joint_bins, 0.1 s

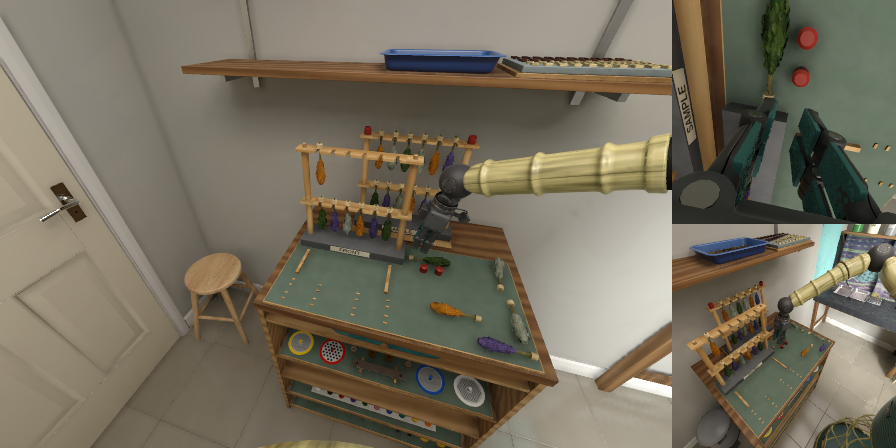R joints 121 32 47 100 -63 -52 -28, 787 -110 121, 10 18 -98, -98 19 -6, 25. Torso joints 645. Camera 135 18 648, 78 17 -60, 21 -98 0

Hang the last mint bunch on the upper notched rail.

121 125 130 118 134 121 113 57 128
